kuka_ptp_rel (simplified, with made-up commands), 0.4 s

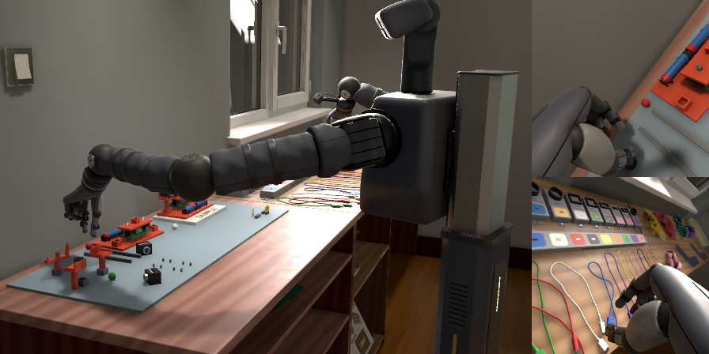R joints 64 66 -45 93 47 -92 49, 572 -498 211, -4 -8 -100, 81 -59 1, 13, tips 15 27 124, 15 66 126, 7 44 74, -10 40 66, -22 39 60. L joints 71 50 -68 59 75 -52 2, 702 420 85, 1 0 -100, -99 10 -1, 12, tips 15 -28 124, 15 -66 125, 7 -43 74, -10 -40 66, -21 -39 60. Torso joints 609. Base. Camera -587 1343 551, 61 -77 -21, -78 -62 2

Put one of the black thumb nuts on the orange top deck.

R: GRIP(12.0)
L: PTP_REL {A1 -3.25, A2 -0.18, A3 0.32, A4 -4.40, A5 1.13, A6 3.83, A7 -10.02}
L: GRIP(11.5)
